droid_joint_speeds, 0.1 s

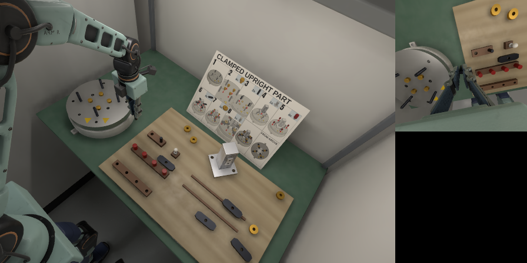R joints -18 34 2 101 -2 45 18, 507 162 135, 0 0 -100, 4 -100 0, 11. Torso joints 441. Base. Camera 203 -291 821, 48 27 -83, 64 -76 12

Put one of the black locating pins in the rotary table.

[-0.45, -0.03, 0.02, -0.19, -0.01, 0.23, 0.55, 1.00, 0.000, 0.000, 0.000, 0.00]
